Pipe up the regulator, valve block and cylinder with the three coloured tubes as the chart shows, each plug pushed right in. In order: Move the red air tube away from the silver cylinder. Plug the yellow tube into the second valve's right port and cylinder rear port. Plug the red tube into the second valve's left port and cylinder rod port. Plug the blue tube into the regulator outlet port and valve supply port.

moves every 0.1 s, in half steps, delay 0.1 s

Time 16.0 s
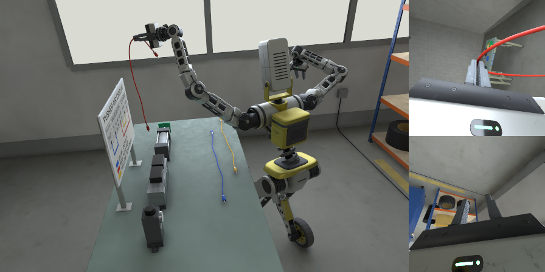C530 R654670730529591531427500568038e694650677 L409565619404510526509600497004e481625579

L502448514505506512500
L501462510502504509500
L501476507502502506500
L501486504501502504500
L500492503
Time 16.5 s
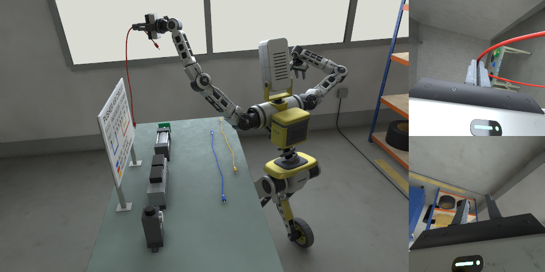C530 R654670730529591531427500568038e694650677 L410554622405501530501600500004e488618587

L500496500
hold
hold
hold
hold
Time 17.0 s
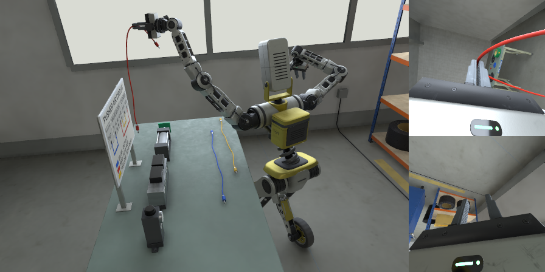C530 R654670730529591531427500568038e694650677 L410553622405500530500600500004e489617587

hold
hold
hold
hold
hold
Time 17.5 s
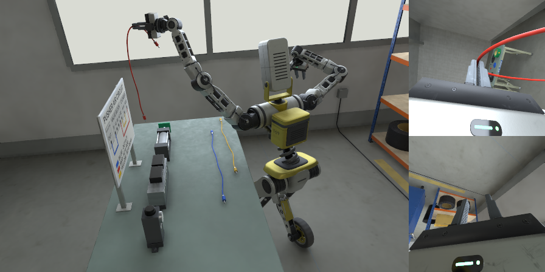C530 R654670730529591531427500568038e694650677 L410553622405500530500600500004e489617587

hold
hold
hold
hold
hold
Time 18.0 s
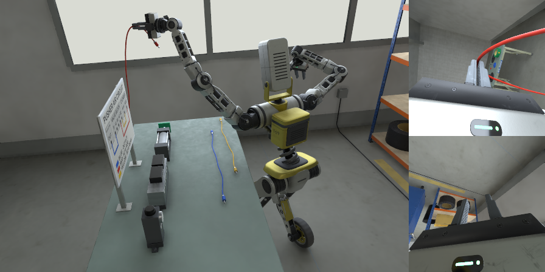C530 R654670730529591531427500568038e694650677 L410553622405500530500600500004e489617587

hold
hold
hold
hold
hold
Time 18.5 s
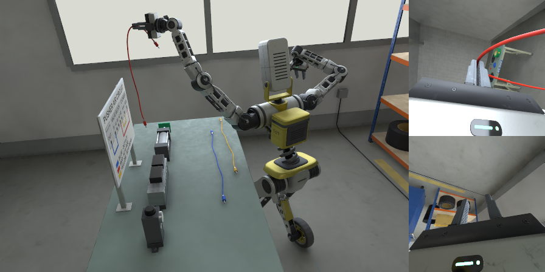C530 R654670730529591531427500568038e694650677 L410553622405500530500600500004e489617587

hold
hold
hold
hold
hold
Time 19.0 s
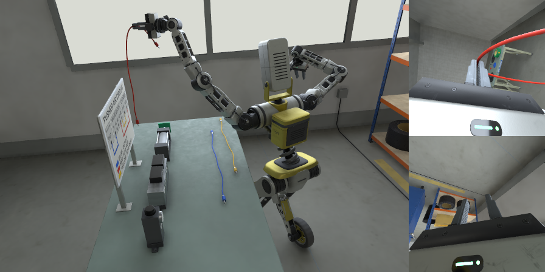C530 R654670730529591531427500568038e694650677 L410553622405500530500600500004e489617587

hold
hold
hold
hold
hold
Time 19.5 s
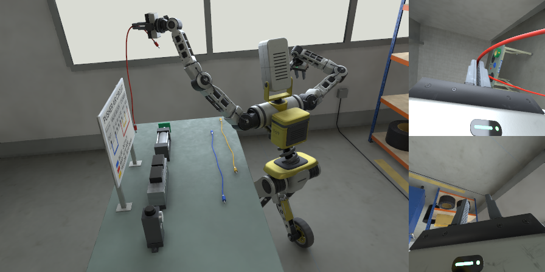C530 R654670730529591531427500568038e694650677 L410553622405500530500600500004e489617587

hold
hold
hold
hold
hold
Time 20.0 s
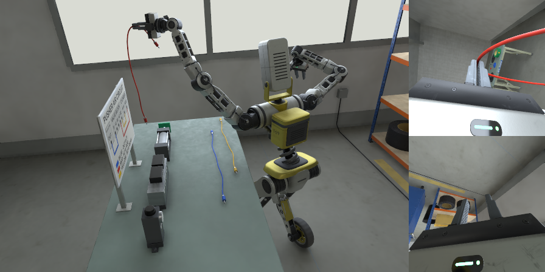C530 R654670730529591531427500568038e694650677 L410553622405500530500600500004e489617587

hold
hold
hold
hold
hold
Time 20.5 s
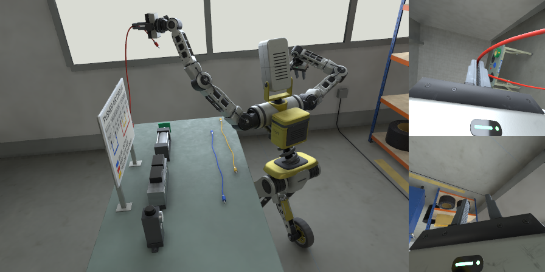C530 R654670730529591531427500568038e694650677 L410553622405500530500600500004e489617587

hold
hold
hold
hold
hold
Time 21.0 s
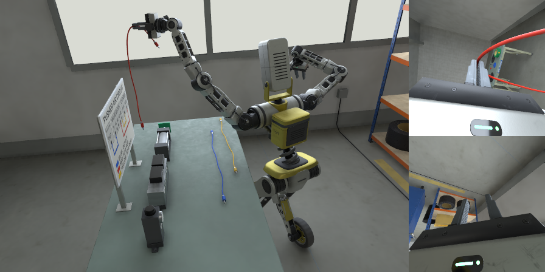C530 R654670730529591531427500568038e694650677 L410553622405500530500600500004e489617587

hold
hold
hold
hold
hold
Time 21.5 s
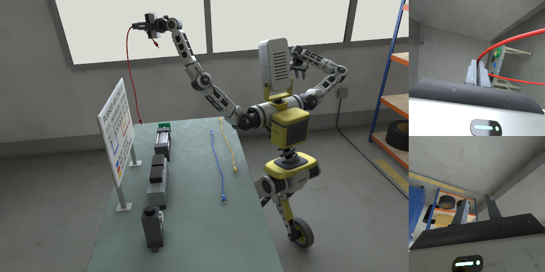C530 R654670730529591531427500568038e694650677 L410553622405500530500600500004e489617587

hold
hold
hold
hold
hold
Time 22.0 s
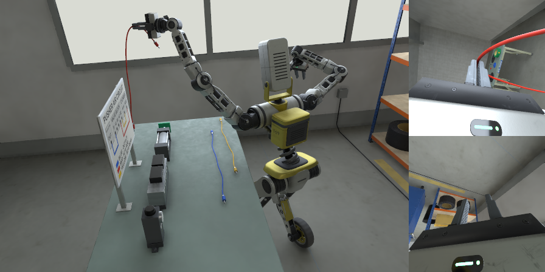C530 R654670730529591531427500568038e694650677 L410553622405500530500600500004e489617587

hold
hold
hold
hold
hold
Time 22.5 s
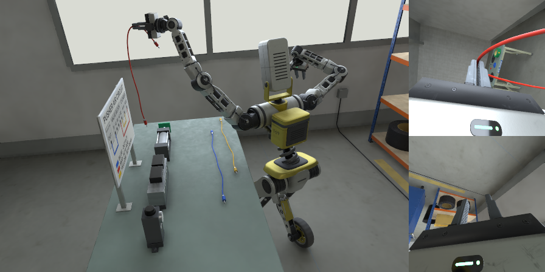C530 R654670730529591531427500568038e694650677 L410553622405500530500600500004e489617587

hold
B499500503
B498500510
B498500519
B497500528
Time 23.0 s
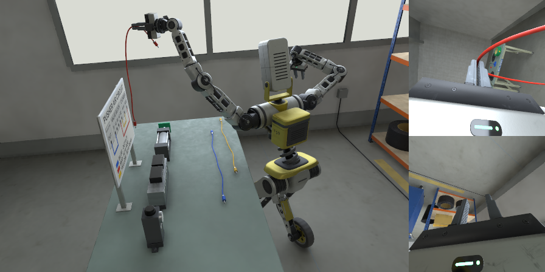C530 R652670731528591532425500567038e693650678 L410553618404500528500600500004e490617586

R499500501 L499500499 B496500536
B494500544
B494500551
R499500499 L500500497 B493499558
R497500500 B492499564
